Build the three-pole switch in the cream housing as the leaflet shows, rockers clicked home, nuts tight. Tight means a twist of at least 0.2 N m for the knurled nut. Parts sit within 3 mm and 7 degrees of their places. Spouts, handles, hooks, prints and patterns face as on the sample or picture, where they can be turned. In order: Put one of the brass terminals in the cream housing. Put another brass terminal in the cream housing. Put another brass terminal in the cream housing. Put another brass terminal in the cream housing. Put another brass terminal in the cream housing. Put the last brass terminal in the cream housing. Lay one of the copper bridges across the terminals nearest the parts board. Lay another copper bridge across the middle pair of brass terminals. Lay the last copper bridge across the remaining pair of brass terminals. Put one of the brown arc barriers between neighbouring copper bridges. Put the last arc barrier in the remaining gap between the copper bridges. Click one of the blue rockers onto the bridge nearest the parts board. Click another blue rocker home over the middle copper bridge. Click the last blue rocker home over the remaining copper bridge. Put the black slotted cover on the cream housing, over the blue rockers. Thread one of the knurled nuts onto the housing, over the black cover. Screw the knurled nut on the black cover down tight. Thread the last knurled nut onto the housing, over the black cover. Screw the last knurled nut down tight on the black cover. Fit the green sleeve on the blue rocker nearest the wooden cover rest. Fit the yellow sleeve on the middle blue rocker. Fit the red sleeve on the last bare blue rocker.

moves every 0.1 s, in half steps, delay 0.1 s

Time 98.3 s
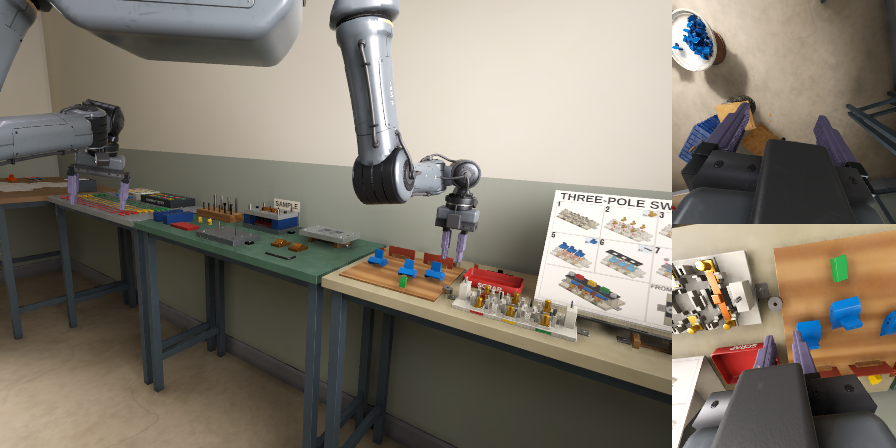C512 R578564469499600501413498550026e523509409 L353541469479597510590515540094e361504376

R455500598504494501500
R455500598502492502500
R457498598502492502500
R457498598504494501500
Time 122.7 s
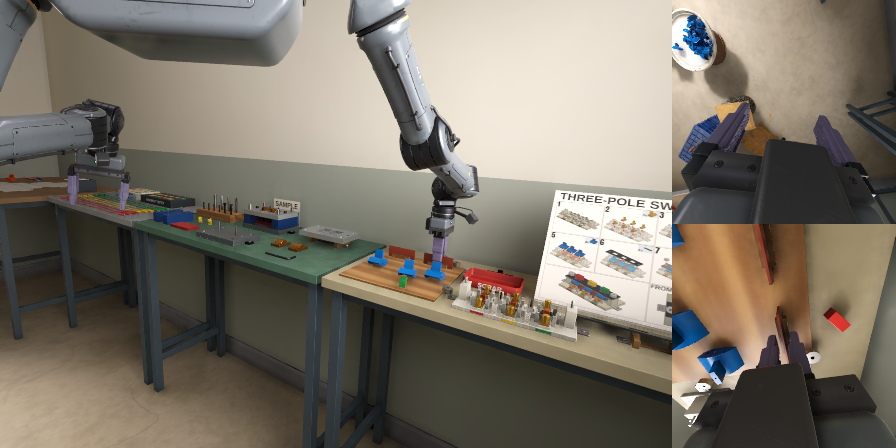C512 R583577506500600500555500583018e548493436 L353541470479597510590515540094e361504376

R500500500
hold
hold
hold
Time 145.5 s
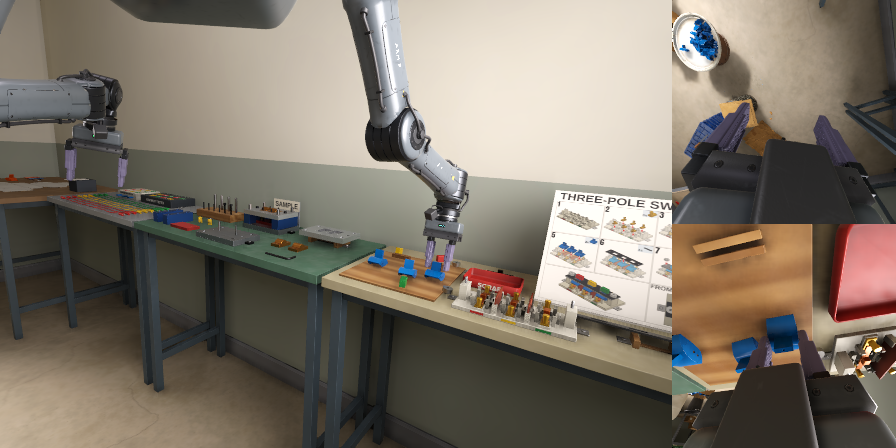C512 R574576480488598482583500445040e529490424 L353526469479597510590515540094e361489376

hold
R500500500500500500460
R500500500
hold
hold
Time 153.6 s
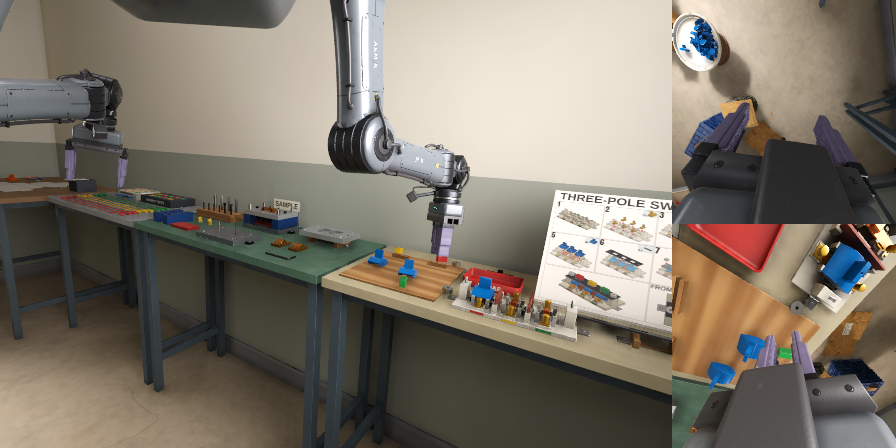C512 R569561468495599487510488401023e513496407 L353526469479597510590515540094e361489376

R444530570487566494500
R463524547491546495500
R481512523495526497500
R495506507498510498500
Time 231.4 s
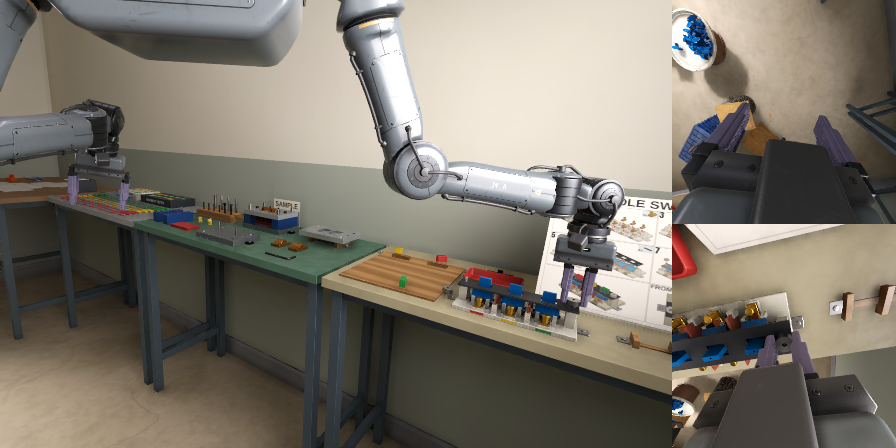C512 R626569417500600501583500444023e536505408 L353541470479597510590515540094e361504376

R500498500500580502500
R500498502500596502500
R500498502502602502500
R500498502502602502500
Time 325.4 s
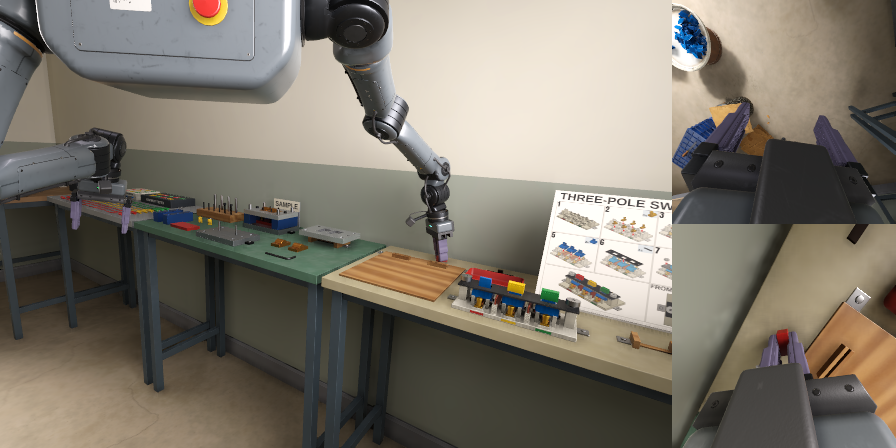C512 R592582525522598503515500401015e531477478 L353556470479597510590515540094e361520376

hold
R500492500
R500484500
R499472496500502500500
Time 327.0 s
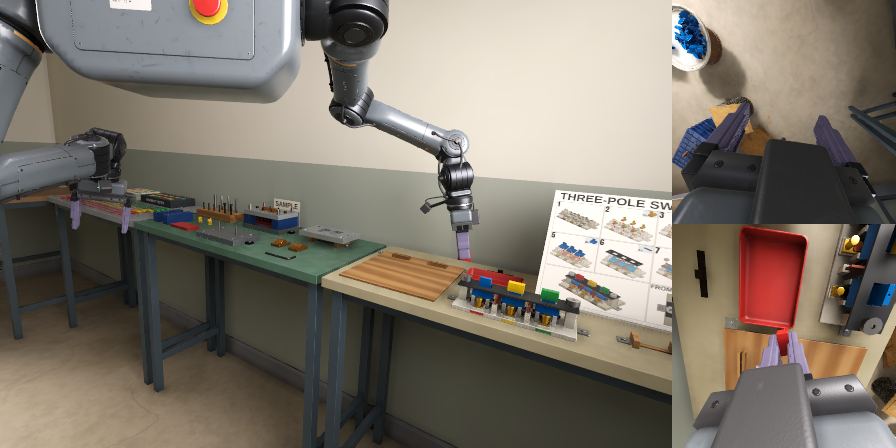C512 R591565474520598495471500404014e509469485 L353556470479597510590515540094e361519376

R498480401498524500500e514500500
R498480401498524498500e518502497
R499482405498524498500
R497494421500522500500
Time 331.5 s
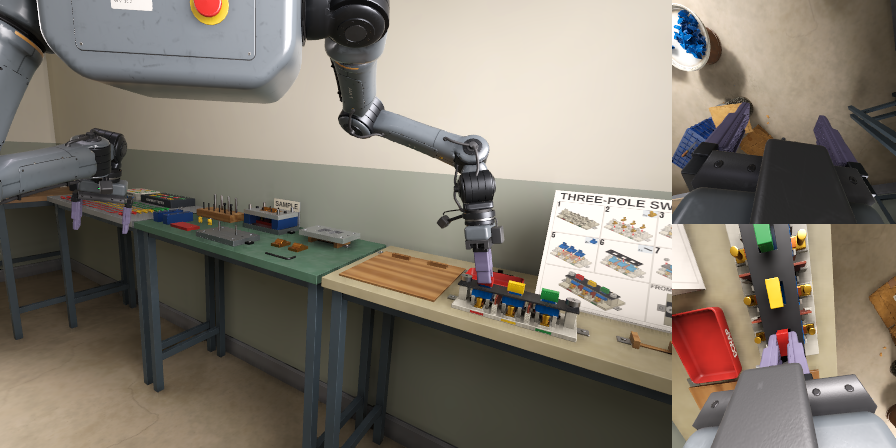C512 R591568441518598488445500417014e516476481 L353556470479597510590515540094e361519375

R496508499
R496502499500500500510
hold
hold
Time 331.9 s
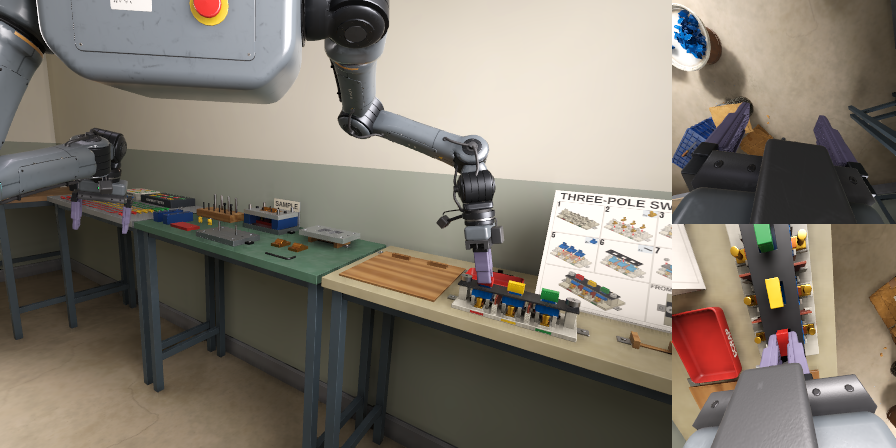C512 R591568441519597488445500416014e515476481 L353556470479597510590515540094e361520376

R496502499500500502500
hold
hold
R500498502
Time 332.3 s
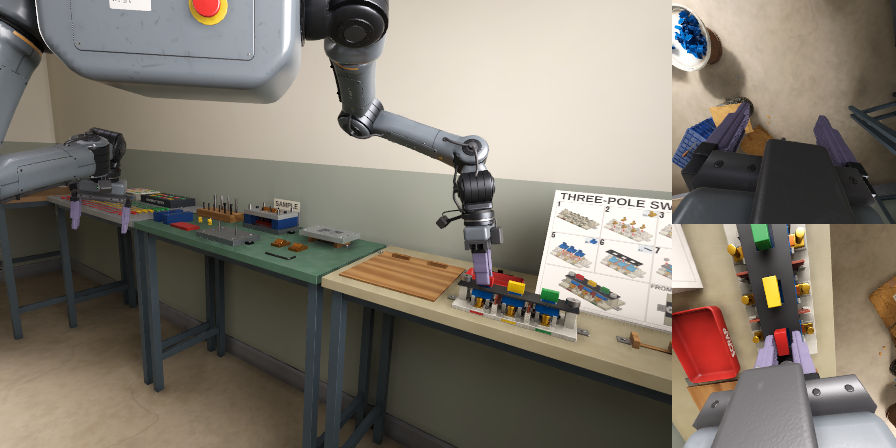C512 R590569440518598488445500416024e516476481 L353556470479597510590515540094e361519376

R500492500
R500480500500500500540
R498458500500500500540e502472512
R492438499502500500540e497460517
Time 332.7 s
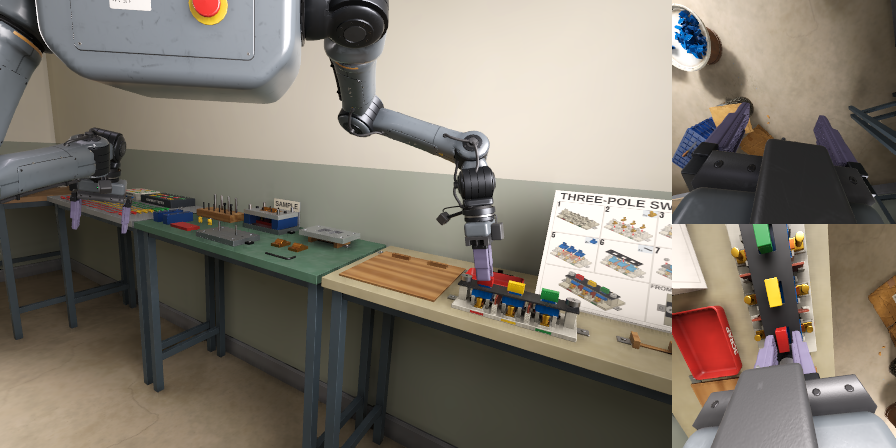C512 R590565440518598488445500416024e516475482 L353556469479597510590515540094e361519376

R472430492509498494540e484460515
R449434486519498491540
R430454483523498490540
R428476481524498488540
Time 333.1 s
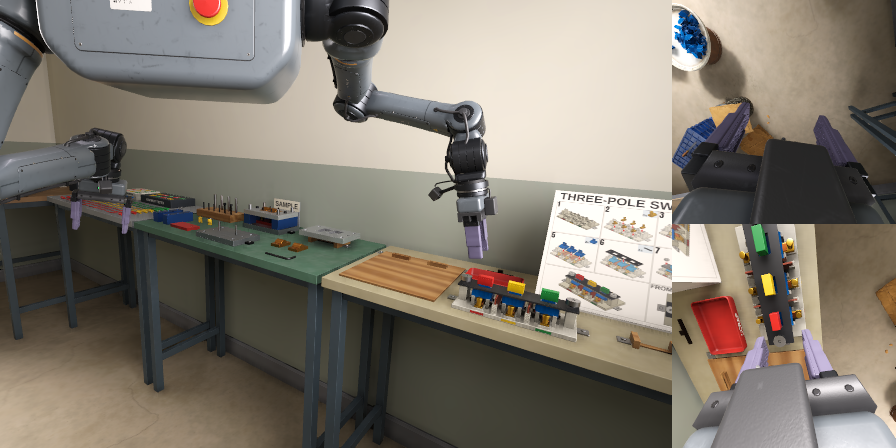C512 R582550438523597498446511416057e512466485 L353556470479597510590515540094e361520376

R447492486519498491530
R472498490510498496500
R489500498
R498500498
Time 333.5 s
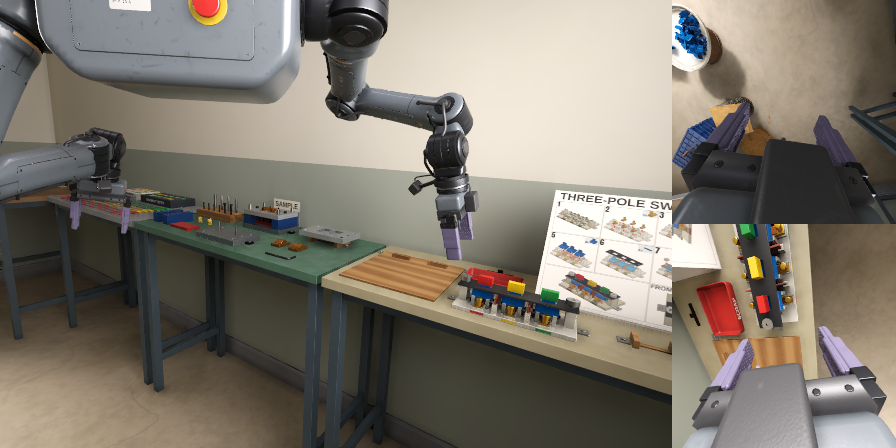C512 R572548436528595509449523417094e507465486 L353556469479597510590515540094e361520376

hold
hold
hold
hold
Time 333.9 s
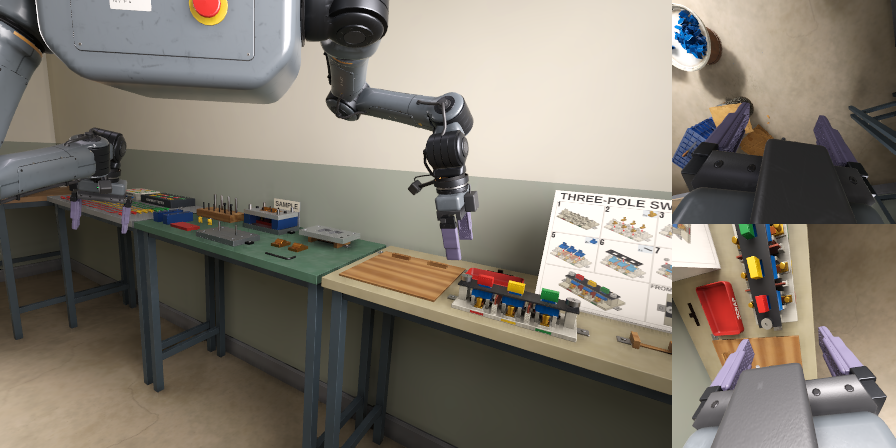C512 R572548436528596509449523417094e507465486 L353556470479597510590515540094e361520376

hold
hold
hold
hold
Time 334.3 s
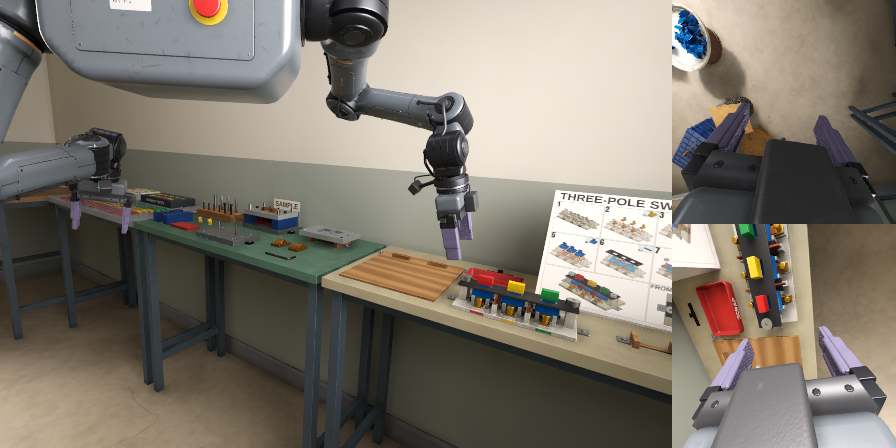C512 R572548436528596509448523417094e508465486 L353556470479597510590515540094e361520376

hold
hold
hold
hold
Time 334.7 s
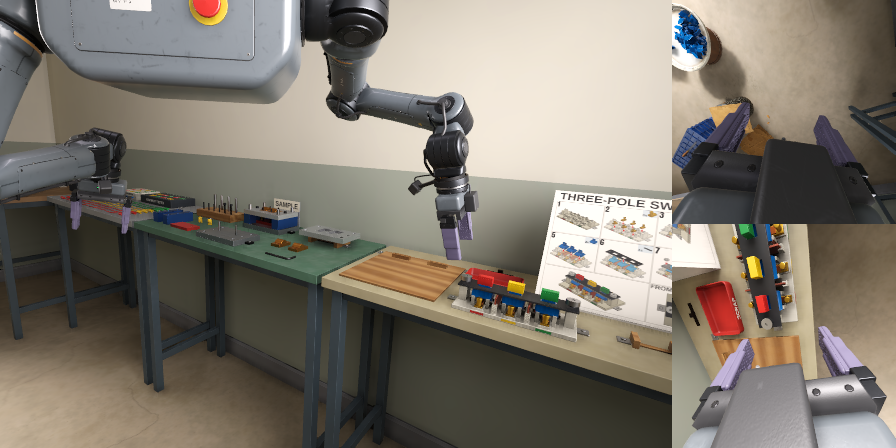C512 R572548436528596509448523417094e508465486 L353556470479597510590515540094e361520376

done
